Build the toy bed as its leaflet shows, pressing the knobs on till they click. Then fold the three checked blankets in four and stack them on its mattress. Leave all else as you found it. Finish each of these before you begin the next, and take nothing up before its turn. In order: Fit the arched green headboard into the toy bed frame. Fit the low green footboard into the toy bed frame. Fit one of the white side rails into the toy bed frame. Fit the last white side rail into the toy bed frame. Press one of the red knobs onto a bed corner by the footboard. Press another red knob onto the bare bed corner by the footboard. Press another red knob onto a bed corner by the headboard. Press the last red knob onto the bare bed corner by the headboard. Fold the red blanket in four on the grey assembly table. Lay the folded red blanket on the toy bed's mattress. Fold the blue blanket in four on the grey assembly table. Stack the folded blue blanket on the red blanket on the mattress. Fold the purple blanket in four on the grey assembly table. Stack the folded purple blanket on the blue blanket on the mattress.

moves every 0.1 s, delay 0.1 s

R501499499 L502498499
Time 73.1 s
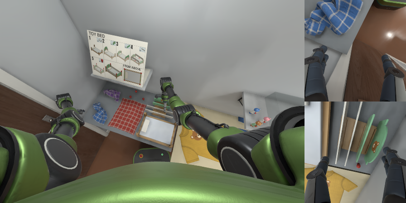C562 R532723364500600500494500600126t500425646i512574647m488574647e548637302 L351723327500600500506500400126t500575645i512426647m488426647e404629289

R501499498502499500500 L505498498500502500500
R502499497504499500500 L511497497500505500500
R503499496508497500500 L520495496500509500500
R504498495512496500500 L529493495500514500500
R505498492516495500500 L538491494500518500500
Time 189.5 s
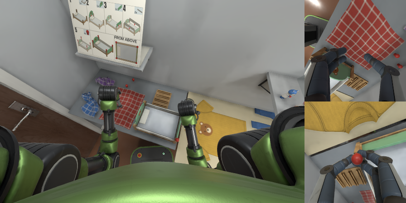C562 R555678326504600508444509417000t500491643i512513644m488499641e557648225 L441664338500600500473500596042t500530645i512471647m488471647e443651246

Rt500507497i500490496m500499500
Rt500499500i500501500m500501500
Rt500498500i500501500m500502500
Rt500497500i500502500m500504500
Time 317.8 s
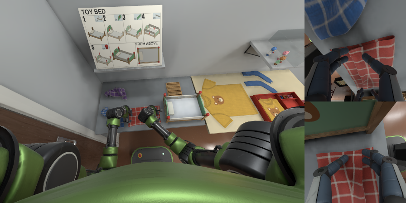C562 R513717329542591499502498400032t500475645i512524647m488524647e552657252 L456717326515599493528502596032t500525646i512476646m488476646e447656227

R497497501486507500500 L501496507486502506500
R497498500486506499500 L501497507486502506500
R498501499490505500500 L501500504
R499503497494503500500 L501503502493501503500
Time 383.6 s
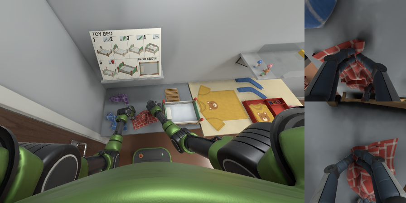C561 R505745353508600497526495404000t500492647i512505648m488505648e544650271 L462744339515599492516505599000t500508647i512491648m488494648e449654246

hold
Lm500519490
R500499498 L500499499
R501495498 L500496498
R501490497 L500491498
R501483496500501500500 L500484497
R501476494 L500478497500500499500
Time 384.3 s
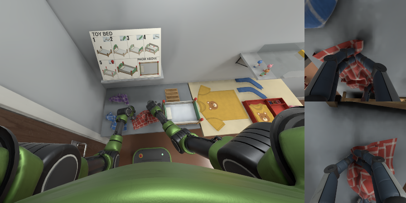C561 R505744352508600497526495404000t500492647i512505648m488505647e545650270 L462744338515599492516505599000t500508647i512491648m488494648e449654245

R501471491500502500500 L500473495
R501467489500502500500 L499469494500501498500
R503466485500503499500 L499467492499502498500
R503466483500503498500 L499467490499502498500
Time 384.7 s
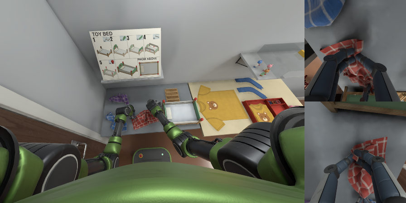C561 R505736350508600497524495403000t500492647i512505648m488505647e547652265 L462737337516598492516505599000t500508647i512491648m488494648e448654242

R505467481499503498500 L499468488499503498500
R505467480499503497500 L498468487499503498500
R505467480499503498500 L498468486499503498500
R505468479499503497500 L498468486499503498500
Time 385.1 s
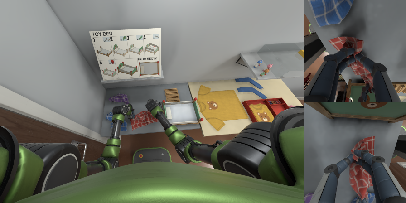C561 R506726345510599497521494402000t500492647i512505648m488505647e551653259 L462727334518598491519506598000t500508647i512491648m488494648e448654237

R505468478500503498500 L499468486498503498500
R505470476500504498500 L499469484498503498500
R505472474500504498500 L499470482498503498500
R505475472 L500473479498503498500
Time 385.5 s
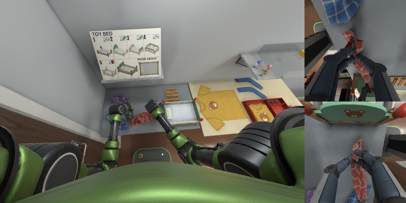C561 R508716339512599496518494402000t500492647i512505648m488505647e554654253 L461717330520597489522506597000t500508647i512491648m488494648e448654233

R505476470500503498500 L500474476498503498500
R505477470500503499500 L500476476498503498500
R505480472500503499500 L500478477
R504482476 L500481480499502498500
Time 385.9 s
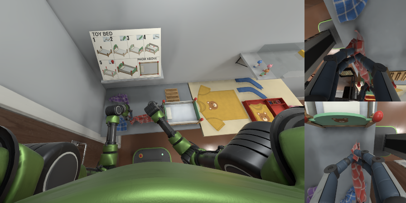C561 R509709330514599496515494401000t500492647i512505648m488505647e558654248 L461709324521597487525508597000t500508647i512491648m488495648e449653228

R504486480499502499500 L500485484
R503489485 L500489488
R502494490 L500493492
L500496495499501500500
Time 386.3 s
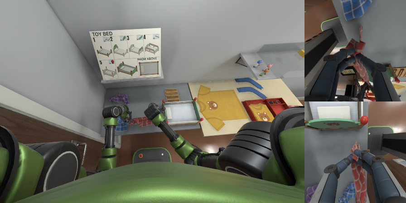C561 R510704324514599495512493401000t500492647i512505648m488505647e561654244 L461704319523596486527508596000t500508647i512491648m488495648e449653224

hold
hold
L500499499500500500500
hold
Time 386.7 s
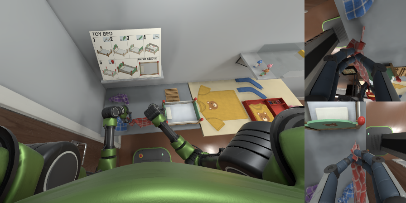C561 R510703323514599495512493401000t500492647i512505648m488505647e561654244 L461703318523596485528509596000t500508647i512491648m488495648e449653223

hold
hold
hold
hold
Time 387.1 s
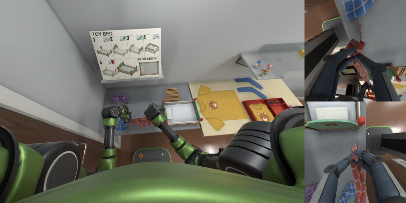C561 R510703323514599494512493401000t500492647i512505648m488505647e561654244 L461703318523596485527509596000t500508647i512491648m488495648e449653223

hold
hold
hold
hold
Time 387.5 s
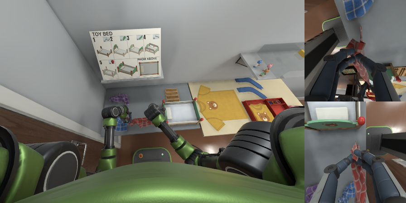C561 R510703323514599494512493401000t500492647i512505648m488505647e561654244 L461703318523596485527509596000t500508647i512491648m488495648e450653223

hold
hold
hold
hold
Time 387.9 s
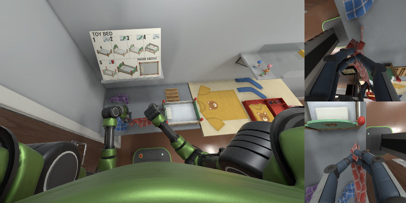C561 R510703323514599494512493401000t500492647i512505648m488505647e561654244 L461703318523596485527509596000t500508647i512491648m488495648e449653223

hold
hold
hold
hold
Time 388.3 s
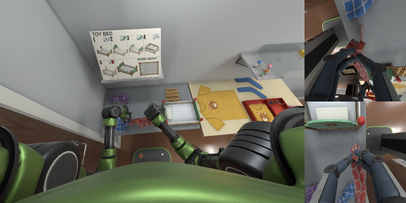C561 R510703323514599494512493401000t500492647i512505648m488505647e561654244 L461703318523596485527509596000t500508647i512491648m488495648e450653223

hold
hold
hold
hold
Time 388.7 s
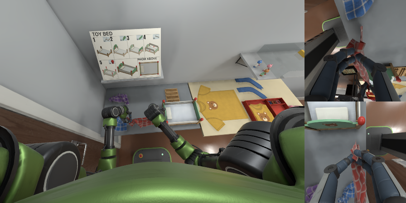C561 R510703323514599494512493401000t500492647i512505648m488505647e561654244 L461703318523596485527509596000t500508647i512491648m488495648e450653223

hold
R501500495 L501501495
R501501490501501500500 L501502491500501500500
R502504483501502500500 L502505484501502500500
R502506478500503500500 L502506479501504500500
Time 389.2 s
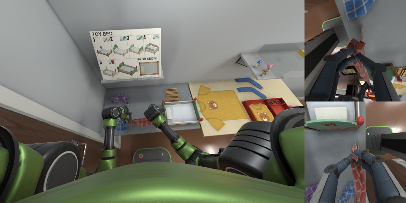C561 R510703322514599495511493401000t500492647i512505648m488505647e561654243 L461703316523596485528509596000t500508647i512491648m488495648e450652222

R502507472500503500500 L503508473501504500500
R502508469500504500500 L503509470501505500500
R502510468 L503511468501505500500
R503512468500504500500 L503513469501504499500
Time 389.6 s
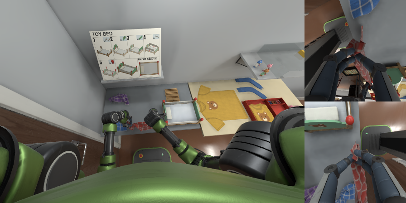C561 R511706314514599494508493401000t500492647i512505648m488505647e565654240 L462706309522596485532507594000t500508647i512491648m488495648e450651216

R503516470 L503518472501504500500
R502521474 L503522476
R502525477 L502526479500502500500
R501528481 L502528482
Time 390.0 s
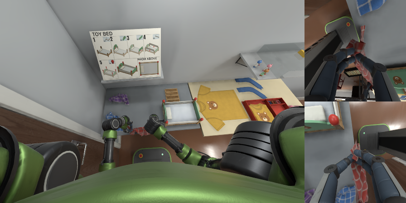C561 R511711305514599494505493400000t500492647i512505648m488505647e571653237 L463712301522596485536506593000t500508647i512491648m488495648e451648208

R501530484 L501530487499501500500
R501531488499500499500 L501531492
R500531496498501499500 L500531500498500501500
R500531505497501498500 L500530507497499501500
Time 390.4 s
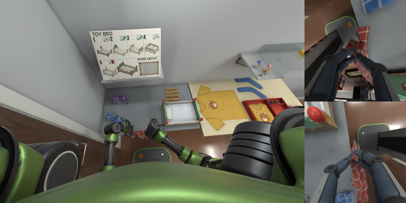C561 R512720300515599494505493400000t500492647i512505648m488505647e573652236 L463721297522596484537507593000t500508647i512491648m488495648e451647205

R499529515496501498500 L499527516496499502500
R499526521495501498500 L499524521495498502500
R498522526494501499500 L498521526495498503500
R498520528494501499500 L498519528495498503500
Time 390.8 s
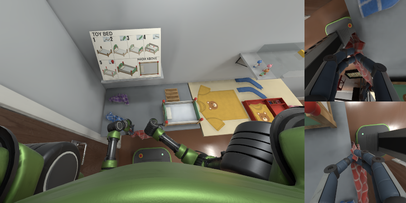C561 R511729305517598489504488401000t500492647i512505648m488505647e569653239 L463729301520596480535512593000t500508647i512491648m488495648e450650212

R499518529494501499500 L498517529495498503500
R499517529494501499500 L498516529495497503500
R499516530494501499500 L498515529495497503500
R498515531495501499500 L498515530495497503500
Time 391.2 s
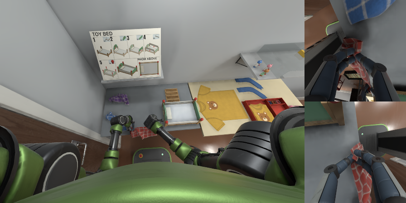C561 R511735313517597482502481402000t500493647i512505648m488506647e560654245 L462735310518595475532518593000t500508647i512491648m488495648e449653223

R498514531496501499500 L498514530496497503500
R498513531496501499500 L498513530496497502500
R499512528496500500500 L498511527497497502500
R499510525497500500500 L498510524497497502500
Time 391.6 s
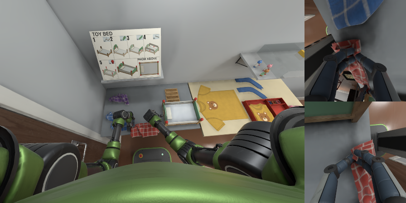C561 R510739322518595477501476403000t500493647i512505648m488506647e553654254 L461739319516594471529524593000t500508647i512491648m488495648e448654236

R499508519498500500500 L499508519
R500505514 L499505514499498501500
R500503508499500500500 L499503509
hold
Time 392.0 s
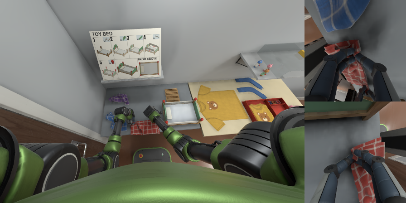C561 R510742328518595474501473404000t500493647i512505648m488506647e548653261 L461742325516594469526526593000t500508647i512491648m488495648e448654244

L500500501
hold
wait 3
L500500501
L500500504
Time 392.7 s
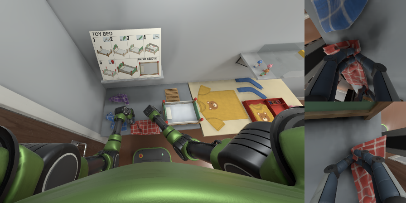C561 R510742329518595473501473404000t500493647i512505648m488506647e547652262 L461742326516594469526526593000t500508647i512491648m488495648e448654246

L499500508
L498500510
L498500511
L498500511
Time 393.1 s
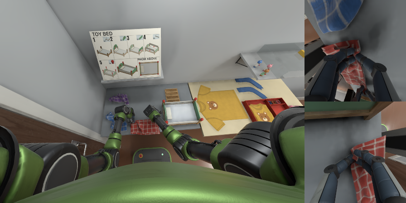C561 R510742329518595473501473404000t500493647i512505648m488506647e547652262 L460743328516594469526526593000t500508647i512491648m488495648e448654248

L499500510
L499500507
hold
hold
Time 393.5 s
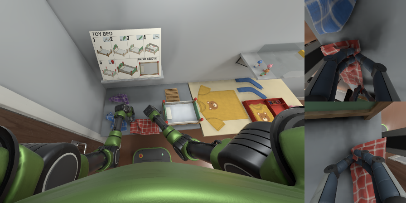C561 R510742329518595473501473404000t500493647i512505648m488506647e547652262 L460743331516594469526527593000t500508647i512491648m488495648e448654251

hold
hold
L500500500
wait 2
R501496497501500500500 L500495497
R501491495 L500490493501500500500
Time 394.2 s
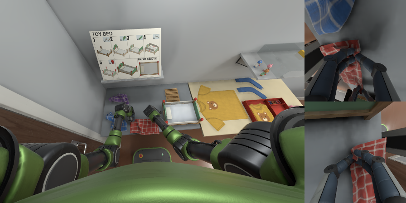C561 R510742329518595473501473404000t500493647i512505648m488506647e547652262 L460743332516594469526526593000t500508647i512491648m488495648e448654252

R501484491503500500500 L501483488502501499500
R502478488504500501500 L501477484503502499500
R502473484505499501500 L502472480504502499500
R502470482505499501500 L502468478505502498500
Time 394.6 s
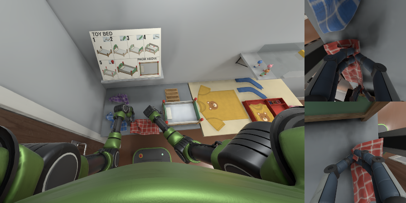C562 R510739327518595476501475403000t500493647i512505648m488506647e550653258 L460739329516594470527525593000t500508647i512491648m488495648e448654247

R502468481505499501500 L502466476505502498500
R502467481505499501500 L502465475505503498500
R502468479505499502500 L502467473505503498500
R502470476505499502500 L503469470504503498500
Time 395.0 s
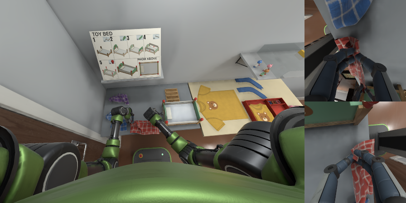C561 R510729322517597481503481402000t500493647i512505648m488506647e555654251 L461729323517595475529519594000t500508647i512491648m488495648e448654236

R502473473505500502500 L503472468504503497500
R502475471504500502500 L503474466504503497500
R503476470504500503500 L503475465505503497500
R503476470504499503500 L503476464504503498500
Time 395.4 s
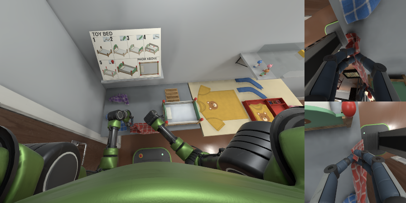C561 R511721315515598487504486401000t500493647i512505648m488506647e562654243 L461720314519596479533514594000t500507647i512491648m488495648e449653223

R503477469505499503500 L503477463504503498500
R502480468505499503500 L503481462504503498500
R503488466504500503500 L503489461504503498500
R503496465504500503500 L504499460503503498500
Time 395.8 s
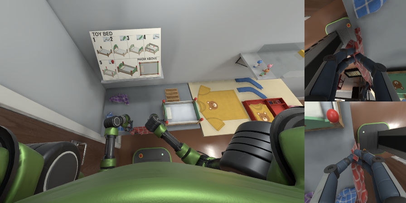C561 R511714306512599492505491401000t500493647i512505648m488506647e570653237 L462713303521596483536508593000t500507647i512491648m488495648e450649210

R503506465503500503500 L504508461503503498500
R503513467502500503500 L503516463
R502522473 L503525471501502499500
R501528481499500502500 L501532481499501500500
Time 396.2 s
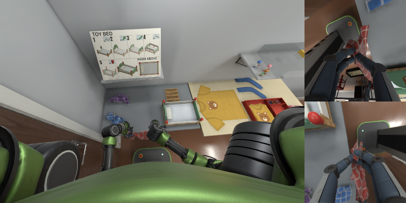C561 R512714296509600496505495400000t500493647i512505648m488506647e579651233 L463714292522597486539504592000t500507647i512491648m488495648e452644199

R501533491498500500500 L500536495497500501500
R499534500497500499500 L499536507496500502500
R499532511496500498500 L499531519496498503500
R498528520495500497500 L498526528496497503500
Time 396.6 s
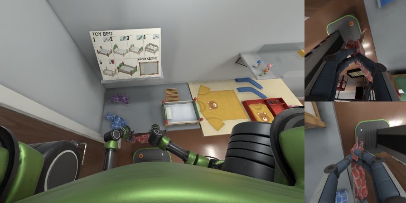C561 R512723292508600495505494400000t500493647i512505648m488506647e581651234 L463724288522596484539506592000t500507647i512491648m488495648e452644199

R498523527495500496500 L497522534496497503500
R498520531495501495500 L497519537495496503500
R497517533495501495500 L497516539495496503500
R498516535494501495500 L497514539495496504500
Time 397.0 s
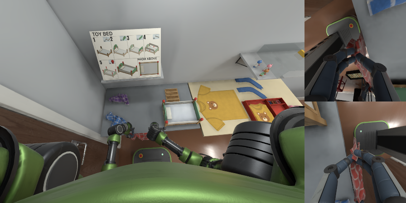C561 R512731298512599489505489401000t500493647i512505648m488506647e572653236 L463732297519596480536512592000t500507647i512491648m488495648e450649210

R498514535494501496500 L497513540495496504500
R498513535494501497500 L497512540494496503500
R498512535494501497500 L497512540494496503500
R498512535494501498500 L497511540495496502500
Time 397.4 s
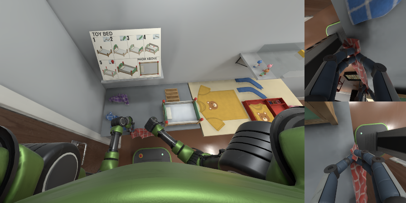C561 R511736309516597482503482402000t500493647i512505648m488506647e562654243 L462737309517595475532519593000t500507647i512491648m488495648e449653224

R498512535495501498500 L497511540496497502500
R498512535496501499500 L497510539497497502500
R499510531497501499500 L497509536497498501500
R499509527 L497507531498498501500
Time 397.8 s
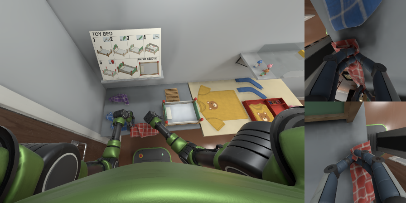C561 R510740319518595476501476403000t500493647i512505648m488506647e553654253 L461740321516594470528524593000t500507647i512491648m488495647e448654239

R499507521498500500500 L498505524
R500505516 L498504518499499501500
L499502510
hold
